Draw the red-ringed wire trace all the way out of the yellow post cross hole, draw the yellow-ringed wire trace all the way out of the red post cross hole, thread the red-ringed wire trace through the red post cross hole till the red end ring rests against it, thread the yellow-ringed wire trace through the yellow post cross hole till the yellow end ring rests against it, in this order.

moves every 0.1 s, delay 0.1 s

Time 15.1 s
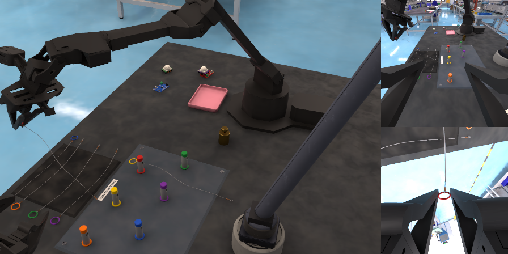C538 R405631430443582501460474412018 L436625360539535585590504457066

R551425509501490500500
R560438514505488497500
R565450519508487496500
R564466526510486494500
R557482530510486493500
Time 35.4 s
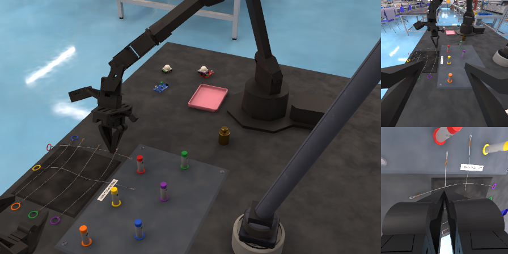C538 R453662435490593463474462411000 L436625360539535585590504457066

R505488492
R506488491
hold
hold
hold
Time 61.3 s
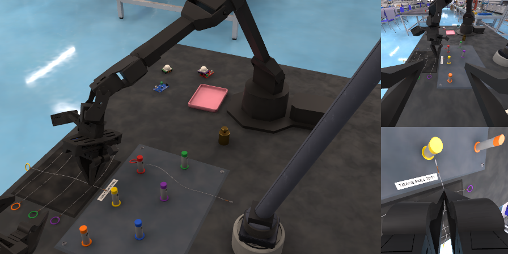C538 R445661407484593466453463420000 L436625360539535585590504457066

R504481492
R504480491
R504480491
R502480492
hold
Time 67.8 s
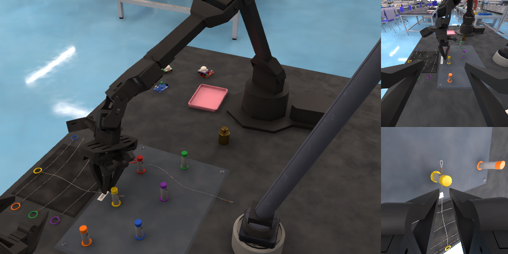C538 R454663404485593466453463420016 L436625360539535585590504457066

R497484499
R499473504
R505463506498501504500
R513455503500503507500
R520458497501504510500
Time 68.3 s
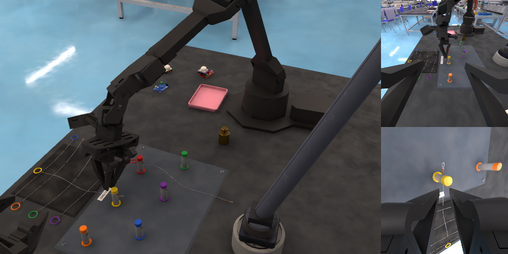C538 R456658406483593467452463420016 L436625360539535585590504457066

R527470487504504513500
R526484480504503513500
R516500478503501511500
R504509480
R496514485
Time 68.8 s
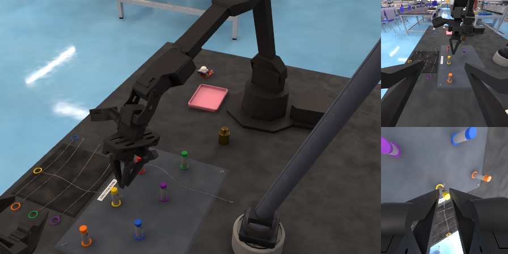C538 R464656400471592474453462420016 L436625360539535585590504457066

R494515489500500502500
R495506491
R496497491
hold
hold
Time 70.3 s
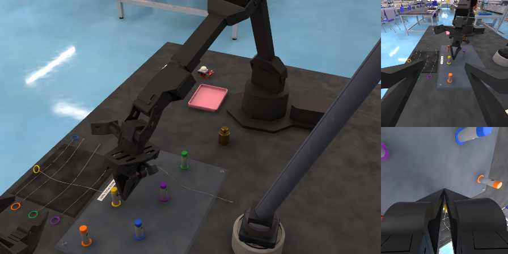C538 R463662399471592475452464420000 L436625360539535585590504457066

R528484482494493499500
R535484479493491498500
R538484477493491497500
R539486477493491496500
R539487478493492496500
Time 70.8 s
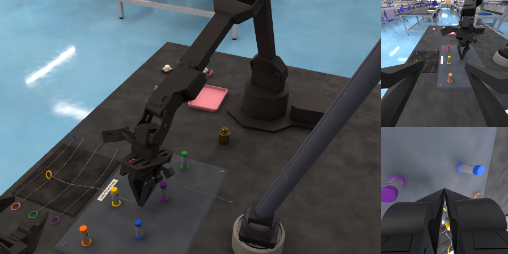C538 R476663393480593469458463417000 L436625360539535585590504457066

R538487478493492496500
R533487480493493497500
R526486483494494498500
R516485488
hold
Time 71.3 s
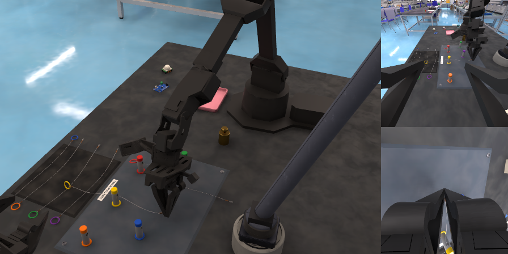C538 R488664388489592463462462415000 L436625360539535585590504457066

R503484494
hold
hold
hold
hold
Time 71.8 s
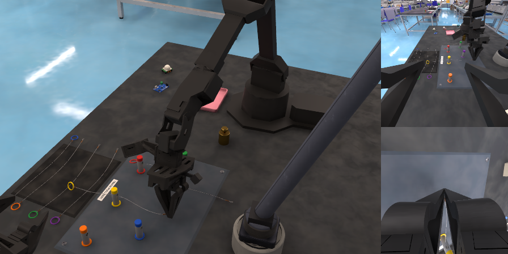C538 R489664387490592463462462415000 L436625360539535585590504457066

R497490496498500502500
hold
hold
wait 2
R500487495497500502526
R499484495496500502500
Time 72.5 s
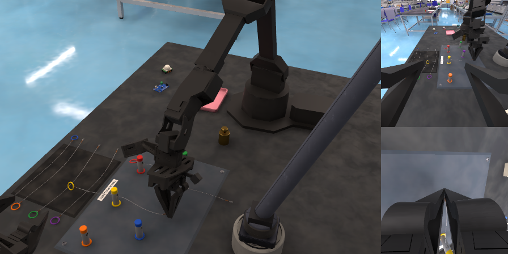C538 R489664387489592463463462415002 L436625360539535585590504457066

R489480499
R475477505496501503500
R458480514498502505500
R443485521499504507500
R438491523501505511500
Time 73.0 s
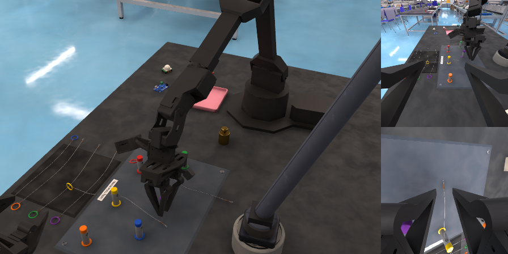C538 R481662391487592464463462415026 L436625360539535585590504457066

R440498521502506513500
R450499515502506513500
R461498508501505511500
R474495503500503508500
hold
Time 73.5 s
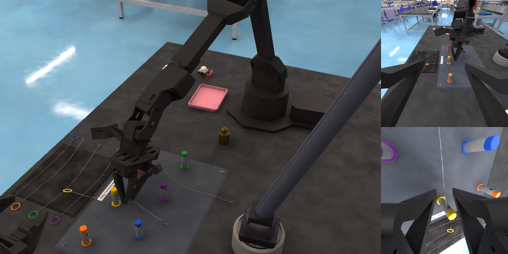C538 R464665399474592470462461416026 L436625360539535585590504457066

R489491497499501504500
hold
hold
R493490496
hold
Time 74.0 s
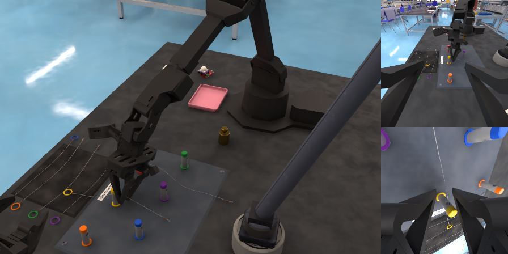C538 R463665399472591471462462416026 L436625360539535585590504457066

hold
hold
hold
hold
hold
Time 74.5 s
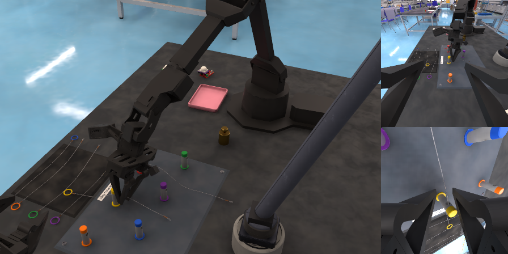C538 R463665399472591471462462416026 L436625360539535585590504457066

hold
hold
hold
hold
hold
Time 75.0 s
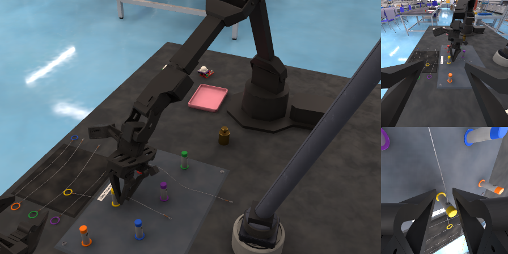C538 R463665399472591471462462416026 L436625360539535585590504457066

hold
hold
R494490496498501502474
hold
hold
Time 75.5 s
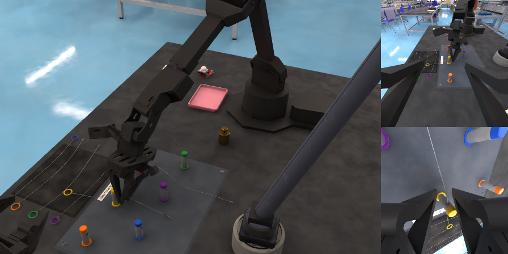C538 R463665399472592471462462416014 L436625360539535585590504457066

hold
hold
hold
hold
hold
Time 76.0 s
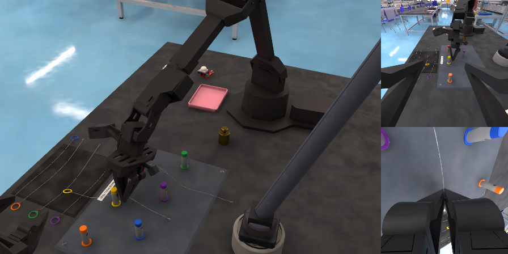C538 R463665399472591471462462416000 L436625360539535585590504457066

hold
hold
hold
hold
hold
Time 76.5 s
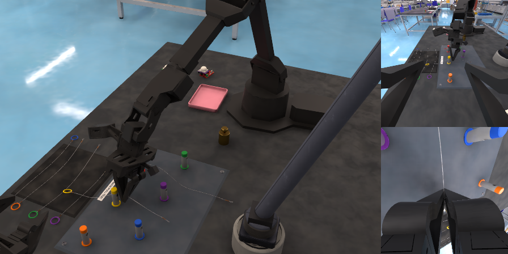C538 R463665399472591471462462416000 L436625360539535585590504457066

R507487491496498500500
R520485485495497498500
R535485478494494494500
R547484471493493492500
R549484470493493492500
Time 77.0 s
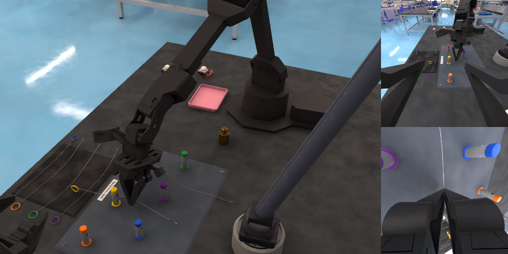C538 R471665395480592467462462416000 L436625360539535585590504457066

R545485473493494493500
R535485479494496496500
R525484484495499498500
R518484488
R513484489
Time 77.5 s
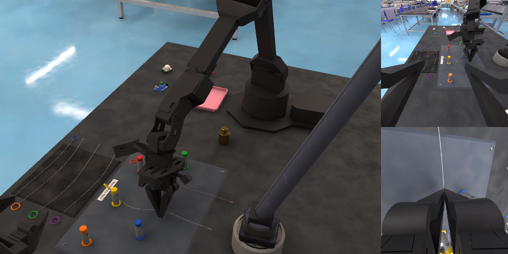C538 R485665389489592463462462415000 L436625360539535585590504457066

R508484491
hold
hold
hold
R500485495
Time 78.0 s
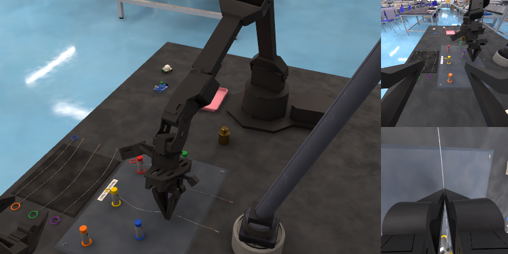C538 R487665387490592463462462416000 L436625360539535585590504457066

hold
hold
R497490496498500502500
hold
hold
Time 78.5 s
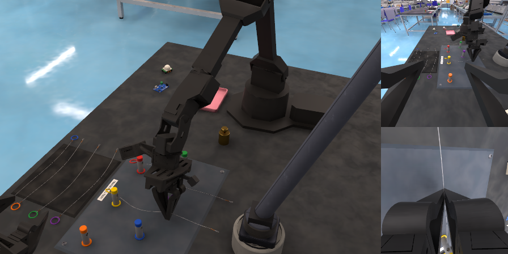C538 R487665388489592463462462416000 L436625360539535585590504457066

hold
R498490496497500501520
hold
hold
R497490496
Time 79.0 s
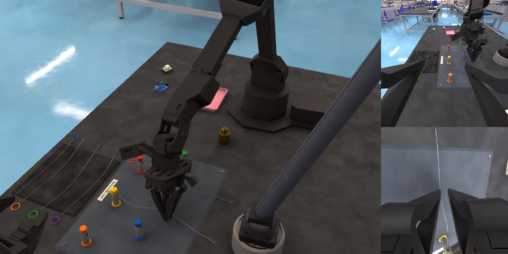C538 R487665387490592463462462416020 L436625360539535585590504457066

R497490497498500502500
hold
hold
hold
hold
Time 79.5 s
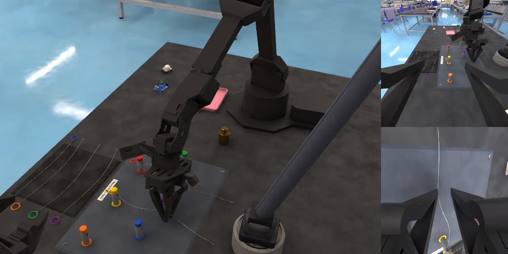C538 R487665387490592463463462416020 L436625360539535585590504457066

hold
hold
hold
R496478503497500502520
R495466509
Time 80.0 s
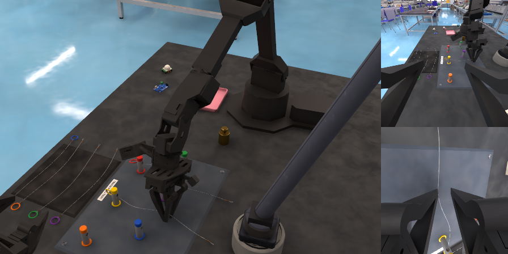C538 R487665388490592463463462415026 L436625360539535585590504457066

R493450518
R491438523497500503500
R490432525
R491432523497500504500
R492440519
